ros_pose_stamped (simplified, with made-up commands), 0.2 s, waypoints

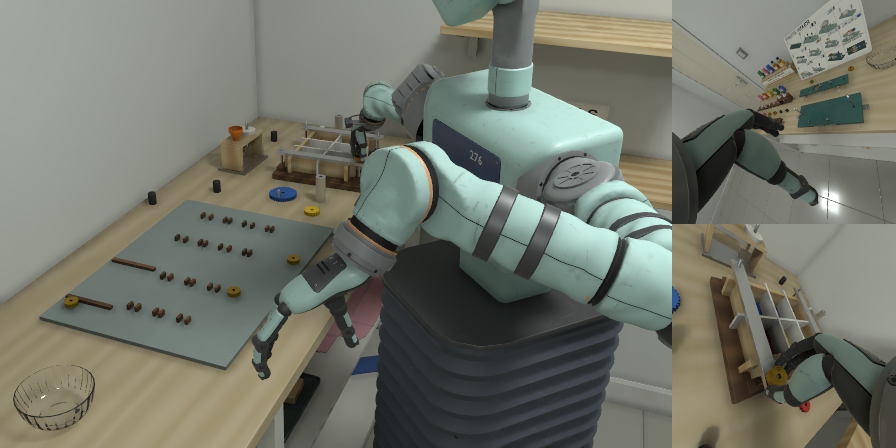R -80 -689 89, 1 6 -100, -13 -99 -6, 25, tips 12 20 104, 20 59 105, 4 57 105. L 482 316 362, 0 0 -100, -100 0 0, 81, tips 13 10 103, 18 -89 104, 3 -90 105. Base. Camera 706 856 828, -37 -80 -48, -91 41 2
right_pose: {position: {x: -0.0803, y: -0.6892, z: 0.0894}, orientation: {x: -0.997, y: 0.067, z: -0.005, w: 0.031}}
right_gripper: {position: 0.0248}
right_thumb: {thumb_x: 0.0124, thumb_y: 0.0204, thumb_z: 0.1044}
right_index: {index_x: 0.0200, index_y: 0.0587, index_z: 0.1053}
right_middle: {middle_x: 0.0043, middle_y: 0.0569, middle_z: 0.1052}
left_pose: {position: {x: 0.4823, y: 0.3156, z: 0.3617}, orientation: {x: 0.708, y: -0.707, z: 0.001, w: 0.000}}
left_gripper: {position: 0.0806}
left_thumb: {thumb_x: 0.0127, thumb_y: 0.0103, thumb_z: 0.1033}
left_index: {index_x: 0.0178, index_y: -0.0890, index_z: 0.1043}
left_middle: {middle_x: 0.0034, middle_y: -0.0895, middle_z: 0.1053}
base: {forward: 0.0000, left: 0.0000, turn_left: 0.000}

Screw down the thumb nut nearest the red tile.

right_pose: {position: {x: -0.0795, y: -0.6898, z: 0.0902}, orientation: {x: -0.941, y: -0.336, z: -0.018, w: 0.024}}
right_gripper: {position: 0.0293}
right_thumb: {thumb_x: 0.0124, thumb_y: 0.0180, thumb_z: 0.1044}
right_index: {index_x: 0.0201, index_y: 0.0595, index_z: 0.1053}
right_middle: {middle_x: 0.0044, middle_y: 0.0603, middle_z: 0.1051}
left_pose: {position: {x: 0.4826, y: 0.3156, z: 0.3616}, orientation: {x: 0.707, y: -0.707, z: 0.000, w: 0.001}}
base: {forward: 0.0000, left: 0.0001, turn_left: 0.000}
